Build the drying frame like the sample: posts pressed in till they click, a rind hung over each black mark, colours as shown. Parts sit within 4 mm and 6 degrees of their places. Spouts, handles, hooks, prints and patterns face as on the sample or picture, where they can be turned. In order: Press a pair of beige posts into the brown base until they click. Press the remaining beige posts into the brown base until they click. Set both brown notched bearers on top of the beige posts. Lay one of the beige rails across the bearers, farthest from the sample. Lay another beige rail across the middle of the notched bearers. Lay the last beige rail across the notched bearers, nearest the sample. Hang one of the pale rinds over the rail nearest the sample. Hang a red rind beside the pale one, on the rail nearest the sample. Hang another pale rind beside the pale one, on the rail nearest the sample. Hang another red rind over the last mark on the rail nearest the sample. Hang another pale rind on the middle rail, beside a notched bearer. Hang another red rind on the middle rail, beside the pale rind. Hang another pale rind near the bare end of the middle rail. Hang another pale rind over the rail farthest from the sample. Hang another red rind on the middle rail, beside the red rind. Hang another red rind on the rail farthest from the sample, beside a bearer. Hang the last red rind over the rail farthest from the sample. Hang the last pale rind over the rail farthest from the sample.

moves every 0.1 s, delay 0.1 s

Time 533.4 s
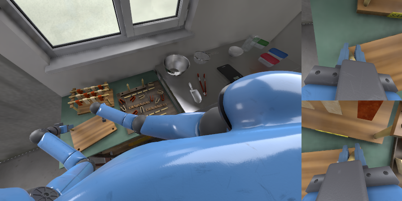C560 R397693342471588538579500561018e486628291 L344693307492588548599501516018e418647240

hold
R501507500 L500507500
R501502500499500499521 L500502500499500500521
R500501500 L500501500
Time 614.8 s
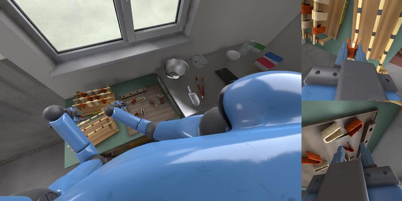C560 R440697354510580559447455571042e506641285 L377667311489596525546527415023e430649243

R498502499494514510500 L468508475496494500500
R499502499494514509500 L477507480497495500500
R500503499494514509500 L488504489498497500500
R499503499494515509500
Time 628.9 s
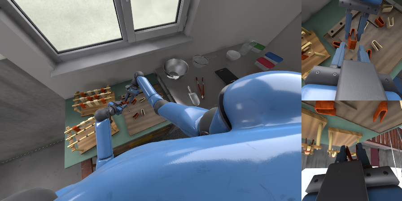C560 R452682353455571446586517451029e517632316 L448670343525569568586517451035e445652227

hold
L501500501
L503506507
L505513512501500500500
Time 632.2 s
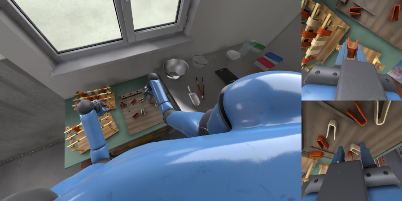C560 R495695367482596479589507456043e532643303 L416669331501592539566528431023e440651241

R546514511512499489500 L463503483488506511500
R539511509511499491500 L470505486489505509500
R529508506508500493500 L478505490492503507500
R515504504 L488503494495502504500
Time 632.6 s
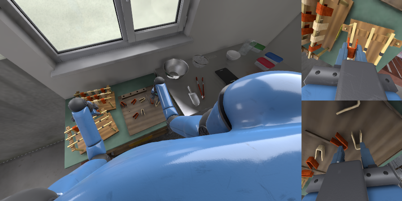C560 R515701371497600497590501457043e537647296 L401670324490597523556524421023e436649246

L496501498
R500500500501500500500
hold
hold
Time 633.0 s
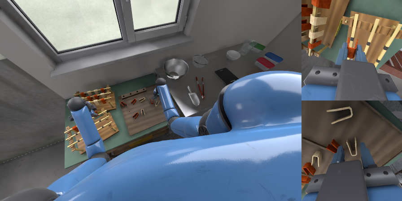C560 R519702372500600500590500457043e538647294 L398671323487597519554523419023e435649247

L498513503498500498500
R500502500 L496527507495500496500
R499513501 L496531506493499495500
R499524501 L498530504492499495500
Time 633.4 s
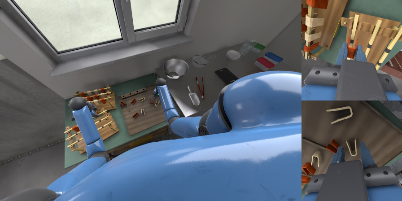C560 R518703372500600501590500457043e538648295 L397677324490598515554518418023e434649249

R499527500 L499524502493500496500
R500524500 L500517500496500497500
R500513499 L500509499
R500503499 L500502499
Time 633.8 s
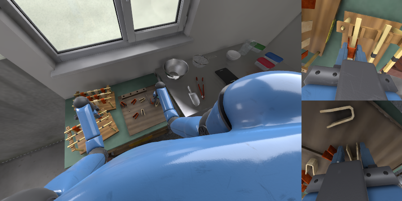C560 R518714372500600500590500457043e538647295 L396688325496600505556506417023e433647252

hold
R500500500500500500484 L500500500500500500511
hold
hold
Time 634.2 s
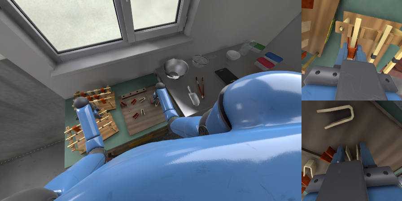C560 R518715372500600500590500457043e538647295 L396688325497600505556506417023e432647252

hold
hold
hold
R500497500 L500498499
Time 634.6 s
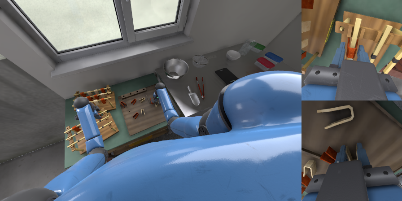C560 R518715372500600500590500457029e538647295 L396688325496600505556506417034e432647252

R499485500 L501487499
R496473498499501501500 L504476500502500498500
R484473491494504506500 L512477502506499493500
R469479484490506510500 L521485504510498488500
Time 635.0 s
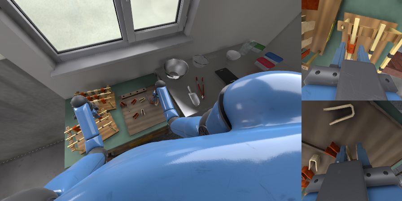C560 R516707371498600499590501456029e538647294 L398682325499600508556507417034e432647252

R458483480489507511500 L528490505511498486500
R452485476488508511500 L533492505511498485500
R450485475488508510500 L537493505511498484500
R449485475489507510500 L539494504510498484500
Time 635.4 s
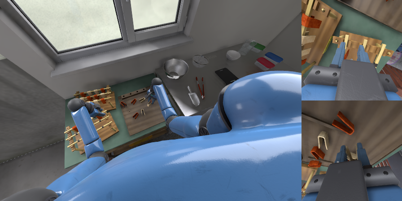C560 R498700362481597483583507445029e535647296 L411677327519595524560508421034e434649248

R450485475489507510500 L539494504510498484500
R450485475488507509500 L539494504510498484500
R449485476488507509500 L538493503510498484500
R449485476488507509500 L536493503510498485500
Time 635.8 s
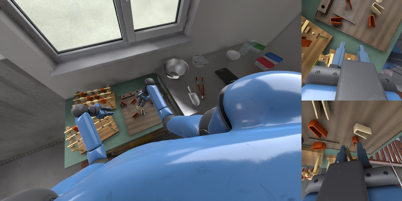C560 R476693351466589470576507436029e531646297 L428675329540583539564505424034e438651240

R449484475487506509500 L529494503508498487500
R451484476487506509500 L521495502506499489500
R458486480488506508500 L512496501504500494500
R468489485490504506500
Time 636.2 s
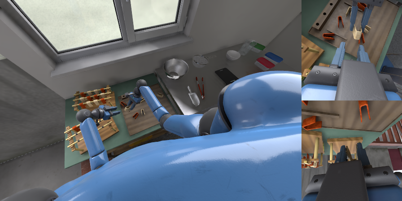C560 R454686341452577458569504428029e526644298 L439672330552570548567501425034e442652233

R482493492494502504500
hold
R500500500
L500500500
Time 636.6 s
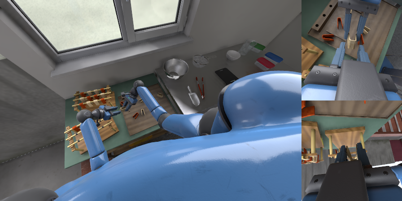C560 R448684338448572454567501426029e523644298 L440672330553570549566502425034e442652232

L501501501
L505507505500499500500
L510513509
L512515510500499500500
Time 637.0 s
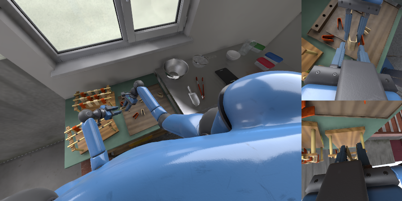C560 R448684338448572454567501426029e523644299 L441674332552570549567502426034e442652232

L510513509
L506507505500499500500
L502502501
L500500499
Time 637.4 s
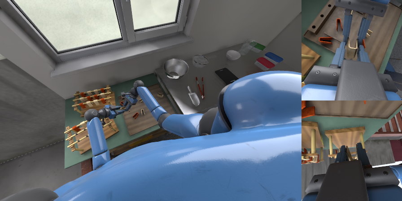C560 R448684338448572454567501426029e523644298 L445679335552570550568502427034e442652233

L500500499501500500486
hold
L500499500
hold
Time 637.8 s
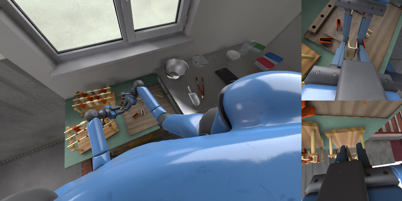C560 R448684338448572454567501426029e523644299 L445679335552569550568502427030e443652232

hold
hold
R500500499500500500514
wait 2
R500500500
hold
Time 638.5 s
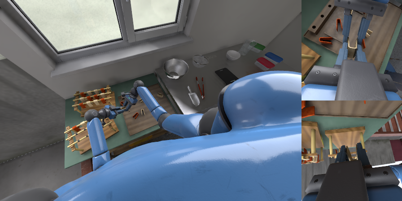C560 R448684338448572454567501426030e523644298 L445679335552569550568502427023e443652232

hold
R501500500 L499499499
R504504503 L497495496
R507509506501500499500 L492491492499500501500
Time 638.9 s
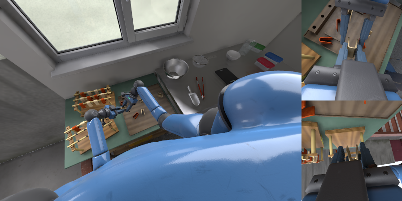C560 R448684338448572454567501426043e523644298 L445678335552569550568502427023e443652232

R510513503506498496500 L480488486498500507500
R512516498511496492500 L469486480496499513500
R512516493512495489500 L462486475496499515500
R512516490512494489500 L457488472496500516500
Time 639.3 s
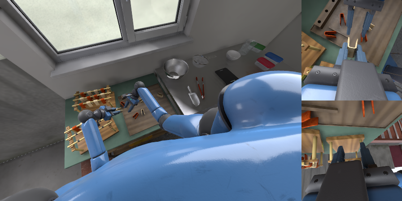C560 R452690339454579459569503428043e524644296 L436674329544576548568507427023e442652231

R513516488513494489500 L455491471496500516500
R513516488513494488500 L455492471496499515500
R513515488511494488500 L456494471496500514500
R513515489510494489500 L455495471496500514500
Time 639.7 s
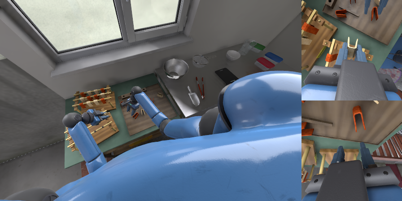C560 R458697334472592472576504435043e526647290 L417669317525586544566518427023e442652230

R511512492509494490500 L454497471495500515500
R508509494507495492500 L454499470495500515500
R504504497 L455501470494500514500
R501501499501500499500 L454503470493500513500
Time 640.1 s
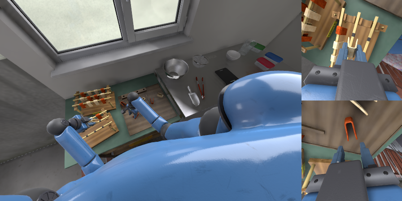C560 R462702331488598483582500442043e527649284 L398667304506592539561527425023e441652230

R500500500 L454504471492500512500
R500500500 L455506473491500511500
L462507478491501508500
L471506483492501505500
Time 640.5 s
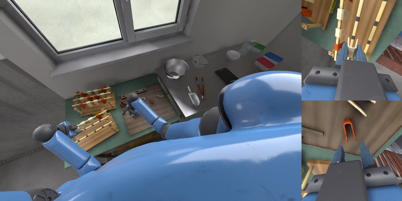C560 R463703330489598484582500442043e527649284 L378669292490595528556529422023e438652231

L484503490495500503500
hold
L500500500500500501500
hold
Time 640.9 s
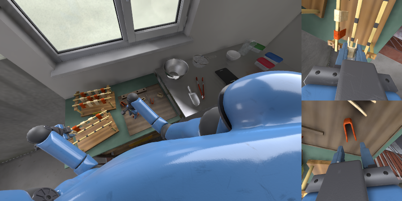C560 R463703330489598484582500442043e527649284 L370671287486597521554525420023e435651232

hold
L498513503497499498500
R500502500 L495526507493499496500
R500513500 L495531507491499495500
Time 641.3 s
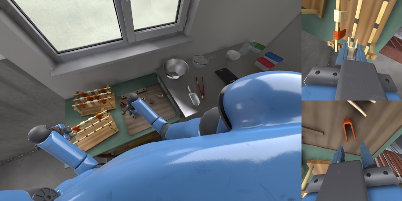C560 R463703330489598484582500442043e527649284 L370673288486597520554524420023e435651233

R500524500 L497529504490500494500
R500527500 L499524501492500495500
R500523500 L500517500496500497500
R501513500 L501509500498500499500
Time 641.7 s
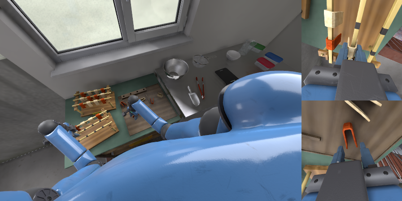C560 R463711330489598484582500442043e527649284 L368686289495600506556508418023e431650237

hold
R500500500
R500500500500500500484 L500501500500500500512
hold
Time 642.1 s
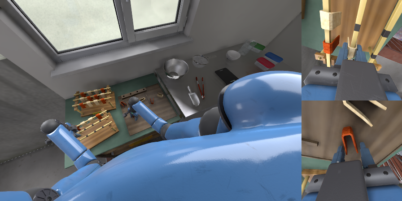C560 R463715331489598484582500442043e526649285 L368688290495600504556506418023e430650238

hold
hold
hold
hold
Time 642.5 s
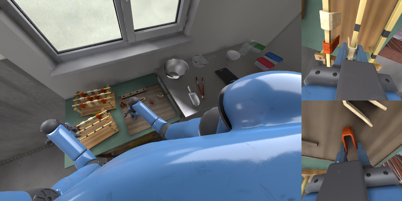C560 R463715330489598484582500442029e526649284 L368688290496600504556506418034e430650238

R500497500 L500497500501500500500
R500485500 L502486500503501501500
R500474500501498501500 L506475502504503502500
R500478501503493503500 L517477512506508501500
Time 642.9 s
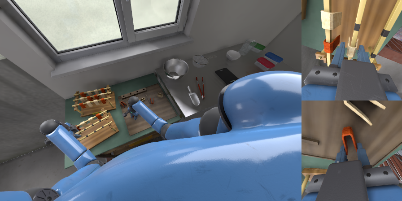C560 R463712330489598484582500442029e527649284 L369686290495600506556508417035e431650237

R500488503506487505500 L528485524508513500500
R500494505507485507500 L536491532508515499500
R500495506507485507500 L539494537506515497500
R500494507507485506500 L540496540504514496500
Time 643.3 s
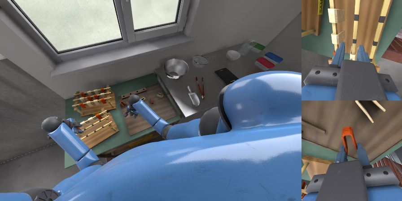C560 R463705332484598489589510457029e529650282 L380679299496598517541517410035e434651237

R500494507508485506500 L540497540502514496500
R501495507508485506500 L539499539501513495500
R501495507509485505500 L540500539501513494500
R501494508509485505500 L540500538500513494500
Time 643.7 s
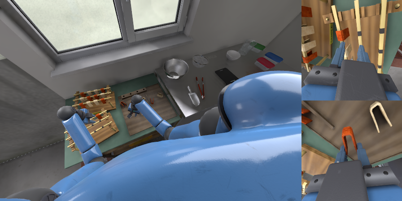C560 R463703335476597496595523480029e532650279 L397677316506598520522518404035e434650242

R502495508509485505500 L541501538499513494500
R501495508509485504500 L541502537498513493500
R501495508510485504500 L541502537497514492500
R501495508510485504500 L541501535496515491500
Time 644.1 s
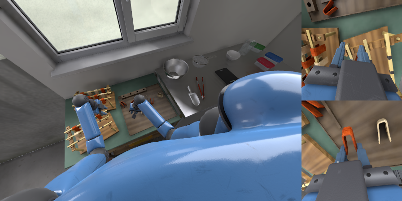C560 R463701338469595503595530506029e535651277 L415678333519597516504515401035e433647254

R501495508510486504500 L541501532495515490500
R501494509511486503500 L540501529495514490500
R501494508511486503500 L538500525494514490500
R501494508511486503500 L536498521493514489500
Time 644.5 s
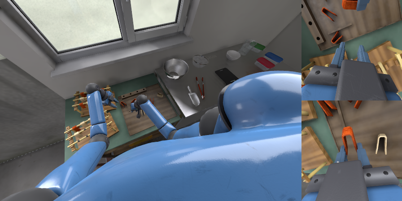C560 R464698342463592511589532532029e537652275 L433679347535594503484509402035e433639270

R501494508511486503500 L533497517493514489500
R501494508511486502500 L530496514493513489500
R501495508512486502500 L528495511493512489500
R501495508512487502500 L524495507494510490500
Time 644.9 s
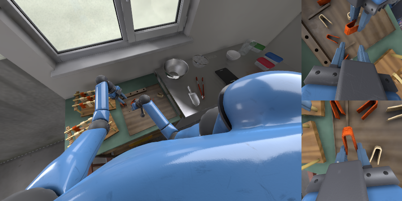C560 R464696346456588517578528556029e539652273 L448678355548586483464502407035e434628286

R501494507512487502500 L517495504496507493500
R501493507513487501500 L509496502498503496500
R501493507513487501500
R501494507513487501500 L500500499500500500500
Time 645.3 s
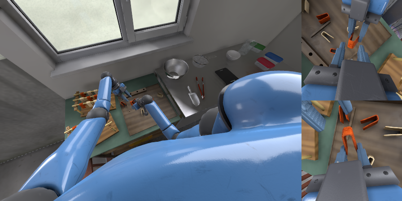C560 R464693349450583523564518575029e541652271 L456676357555579472454501411035e435617295

R501494507513488500500
R501495506511490500500
R501496504509493500500
R501497502505496500500
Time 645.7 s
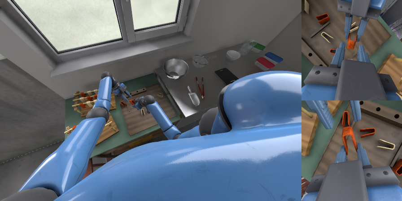C560 R465691352444578529549503587029e543652270 L456676357555579472454501411035e435617296

hold
R500500500
hold
L501501500
L506507497500500499500
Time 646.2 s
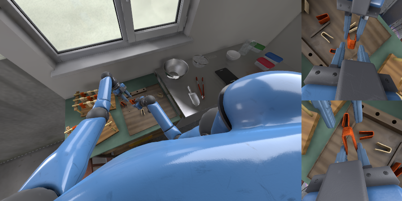C560 R465690353443577530546499589029e543652269 L456676357555579472454501411035e435617296

L510514494
L512516493500499499500
L511514494500499499500
L506508496
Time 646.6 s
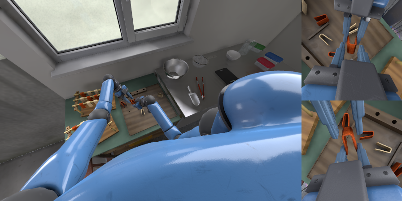C560 R465690353443577530546499589029e543652269 L460681355556578472454501411035e437620294

hold
L500500500
L500500500500500500486
hold
hold
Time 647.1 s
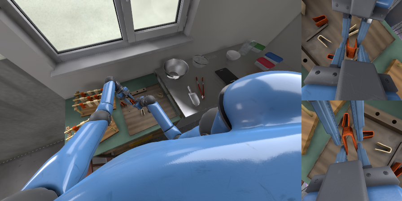C560 R465690353443577530546499589029e543652269 L461683354557578472455501411035e437621293

hold
hold
hold
R500500500500500500514
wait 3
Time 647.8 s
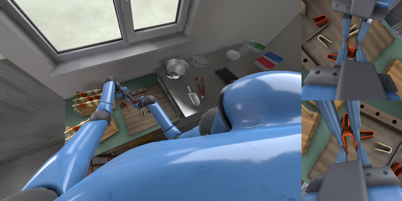C560 R465690353443577530546499589029e543652269 L461683354557578472455501411023e437621293

hold
hold
L500499500
R504505498 L496494502
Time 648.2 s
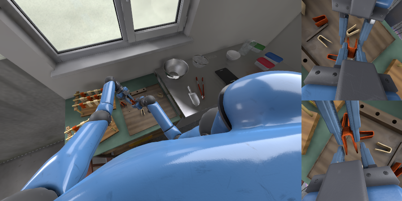C560 R465691353443577530546499589043e543652269 L461683354557578472455501411023e437621293

R510510498500500499500 L492490503500499501500
R521512507497500493500 L488492501502495505500
R531511519494499487500 L485496498505490510500
R538509528493499485500 L481497494506488512500
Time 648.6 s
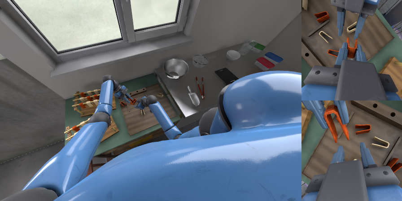C560 R472695355449581528546499589043e543652269 L457680355554581477459501409023e436623291

R542508533492499485500 L478496491507487512500
R543507536493499485500 L477495489507486511500
R543506537493499485500 L475493488506486510500
R543505536493499486500 L472492486506486510500
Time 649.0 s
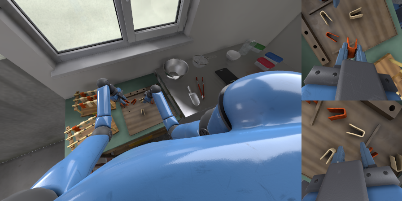C560 R490699369468593517543498590043e538651283 L448678351541591496479505402023e437635277

R543505536493499486500 L470491483507486510500
R543505535494499485500 L469491480507486510500
R542505534494499485500 L467490478506485509500
R536504529494499487500 L464489475506485508500
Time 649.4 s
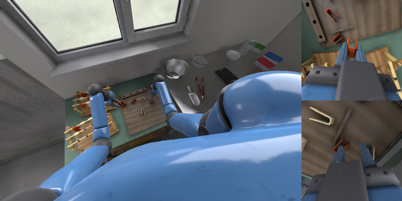C560 R509701385488599506542499591043e536645301 L434674343526596513499514401023e437643263

R528503522495499490500 L462489472506485508500
R515501512 L461489468505484508500
R504500503500500498500 L459490466504484508500
L459492464503485507500
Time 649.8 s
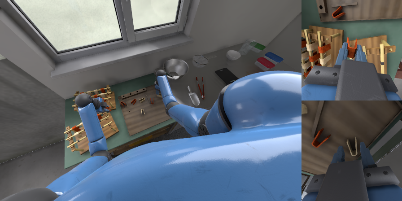C560 R519702393499600500540500591043e535637315 L417670330509596526521524405023e437648249

L459494462502485506500
L459497461500485505500
L460501461499486504500
R500500501 L461504461497487504500
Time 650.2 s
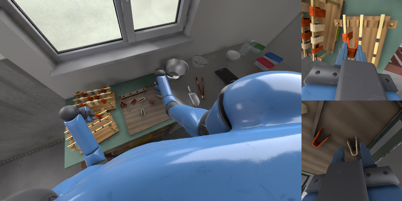C560 R519702393500600500541500591043e535638315 L399667313495596529540529413023e438651238

L462506460496488504500
L469508465496490503500
L476508473496493502500
L487505486498496501500
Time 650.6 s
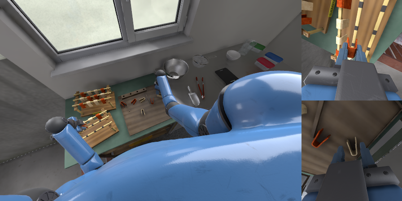C560 R519702393500600500541500591043e535637315 L384670297486596523553527419023e439652232

L496501496
L500500500499500500500
L500500500
hold
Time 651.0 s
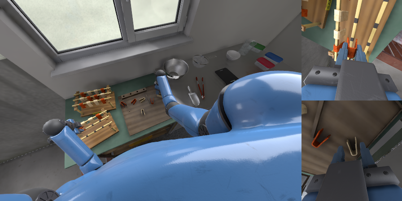C560 R519702393500600500541500591043e535637315 L382671295485597521554526420023e439652231

L499501500
L498506502497500498500
L497513504494500496500
L497521506491500494500
